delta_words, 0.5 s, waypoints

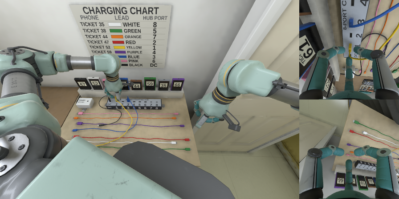R 212 425 242, -8 100 3, -98 -8 19, 28, tips 0 -22 133, 19 11 132, -19 11 132. L -199 517 452, -13 99 7, 50 12 -86, 26, tips 0 22 147, 17 -10 146, -18 -10 146. Base. Head 27 50. Camera 597, 0 77 64, 100 0 0

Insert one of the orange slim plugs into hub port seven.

R right 21 up 2 near 7 tipaway 2 cw 14 tipleft 7 open 1t500500500i500500500m500500500 L right 29 up 75 near 22 tipnear 4 cw 26 tipleft 1 open 1t500499500i501500500m500500500 B500500500
